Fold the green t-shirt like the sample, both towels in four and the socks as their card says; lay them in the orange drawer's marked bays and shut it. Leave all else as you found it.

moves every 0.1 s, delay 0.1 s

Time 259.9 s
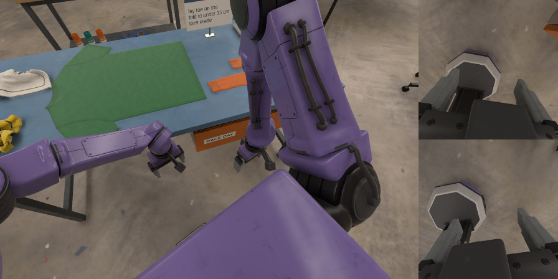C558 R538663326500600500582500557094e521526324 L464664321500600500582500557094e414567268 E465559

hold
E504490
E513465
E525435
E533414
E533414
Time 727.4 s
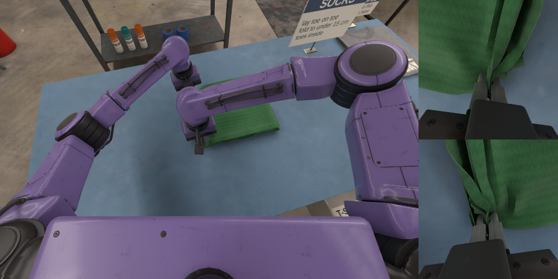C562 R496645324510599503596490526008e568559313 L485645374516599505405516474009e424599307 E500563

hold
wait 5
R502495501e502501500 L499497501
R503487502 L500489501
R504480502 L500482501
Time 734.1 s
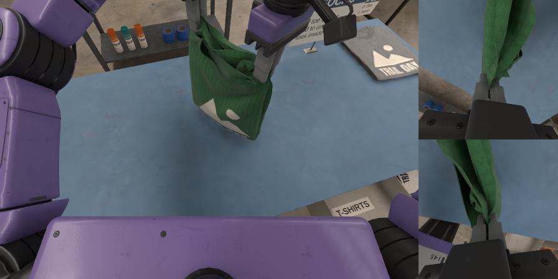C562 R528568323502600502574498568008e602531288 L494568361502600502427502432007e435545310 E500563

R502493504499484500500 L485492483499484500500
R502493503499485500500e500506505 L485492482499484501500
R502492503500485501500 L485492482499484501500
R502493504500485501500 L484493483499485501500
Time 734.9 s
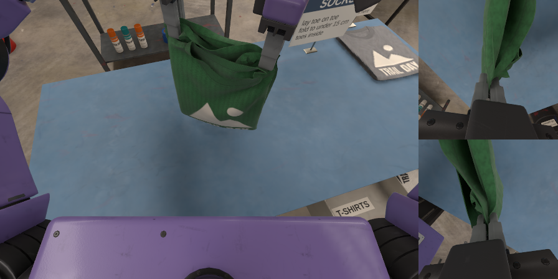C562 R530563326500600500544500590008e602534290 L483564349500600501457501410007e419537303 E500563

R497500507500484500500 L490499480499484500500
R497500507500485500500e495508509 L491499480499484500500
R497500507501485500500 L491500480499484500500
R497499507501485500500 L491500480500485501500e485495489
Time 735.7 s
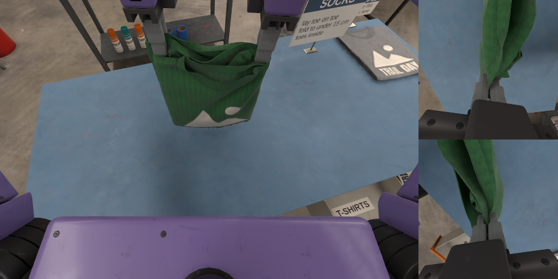C562 R527563331500600500507500600008e598538296 L476563335500600501493501400007e407532294 E500563

R499500502500495500500 L497499493
hold
hold
hold
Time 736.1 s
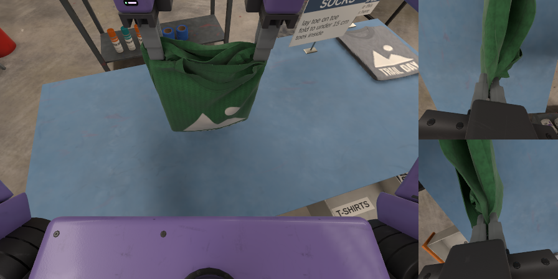C562 R527563332500600500500500600008e597539297 L475563332500600500500500400007e405530292 E500563

hold
hold
hold
L500499499
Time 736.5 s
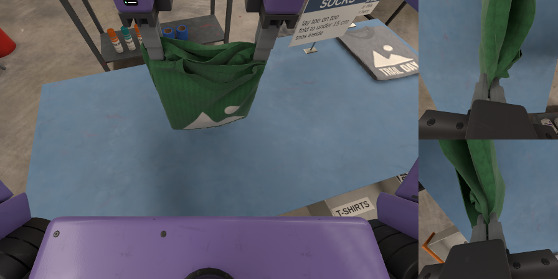C562 R527563332500600500500500600008e597539297 L475563332500600500499500400007e405530292 E500563

hold
hold
hold
hold
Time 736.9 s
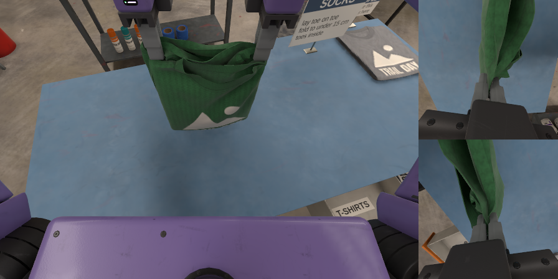C562 R527563332500600500500500600008e597539297 L475563332500600500499500400007e405530292 E500563

hold
hold
hold
hold
hold
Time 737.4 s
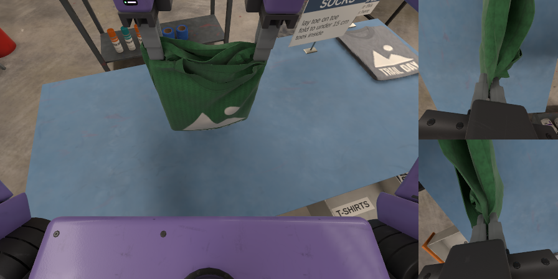C562 R527563332500600500500500600008e597539297 L475563332500600500499500400007e405530292 E500563

hold
hold
hold
B496500501
B489500502
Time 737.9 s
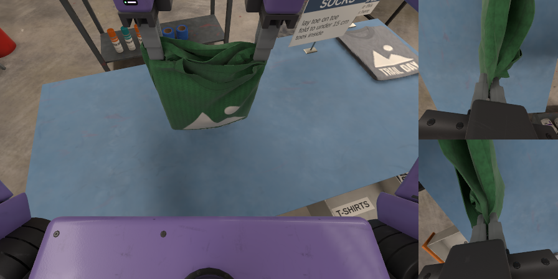C562 R527563332500600500500500600008e597539297 L475563332500600500499500400007e405530292 E500563

B479500504
B470500506
B462500507
B454500509
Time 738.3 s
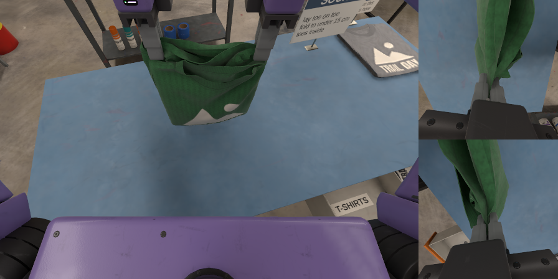C563 R527564331500600500500500600008e597539296 L475563332500600499499499400007e405530291 E500563

B447499510
B441499512
B436499511
B431499511
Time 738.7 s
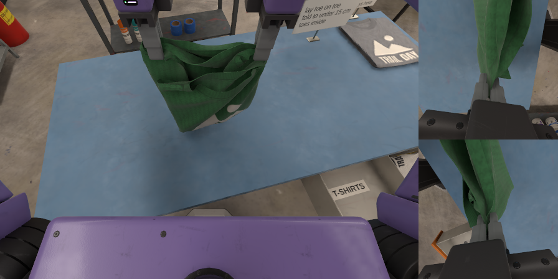C563 R527564331500600500500500600008e597539296 L475563332500600500499500400007e405530291 E500563

B428499513
B427499513
B426499513
B427499513
